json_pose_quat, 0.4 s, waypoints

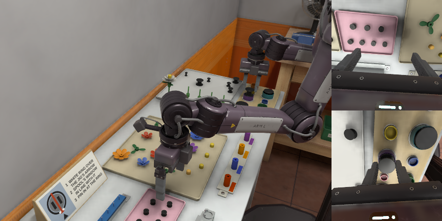R 328 -205 68, 0 0 -100, -98 -21 0, 37. L 380 481 92, 0 0 -100, 0 -100 0, 110. Base. Camera 149 1059 662, 35 -79 -51, -90 -43 5
{"right": {"position": [0.328, -0.205, 0.068], "rotation": [0.001, -0.779, 0.627, 0.002], "gripper": 0.037}, "left": {"position": [0.380, 0.481, 0.092], "rotation": [0.001, 1.000, 0.000, -0.001], "gripper": 0.110}, "base": [0.000, 0.000, 0.000]}

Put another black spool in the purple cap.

{"right": {"position": [0.328, -0.205, 0.049], "gripper": 0.052}, "left": {"position": [0.380, 0.481, 0.091], "rotation": [0.000, 1.000, 0.000, -0.001]}}
